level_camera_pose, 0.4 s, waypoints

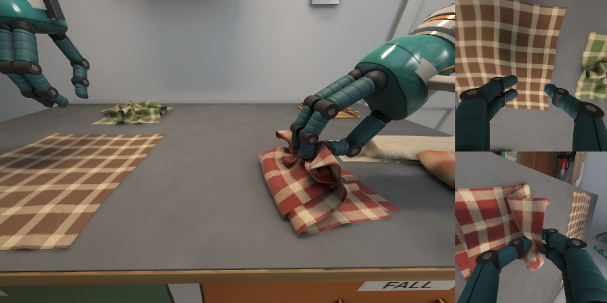R 107 104 186, -69 72 -7, -72 -69 -9, 0, tips 0 -5 142, 12 10 145, -12 10 145. L -279 53 296, -1 100 0, -1 0 100, 40, tips 0 29 145, 12 -28 147, -12 -28 147. Base. Head 0 30. Camera 336, 0 50 87, 100 0 0
R527526297431572493428431491000t500500500i500500500m500500500 L430513324499600500499500600040t500500500i500500500m500500500 B500500500 E500500

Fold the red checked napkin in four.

R530528297426567493433426491000t500516491i500484493m500484493
